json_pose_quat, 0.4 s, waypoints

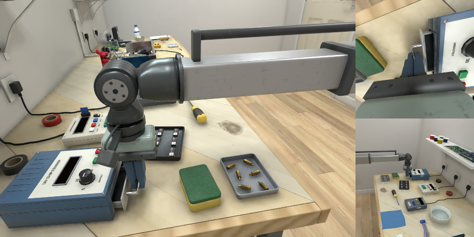R 787 685 30, 1 0 -100, 78 63 1, 6. Camera 498 894 365, 55 -68 -49, -80 -60 -7
{"arm": {"position": [0.787, 0.685, 0.030], "rotation": [0.002, 0.432, 0.902, 0.002], "gripper": 0.006}}

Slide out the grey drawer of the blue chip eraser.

{"arm": {"position": [0.745, 0.651, 0.030], "gripper": 0.004}}
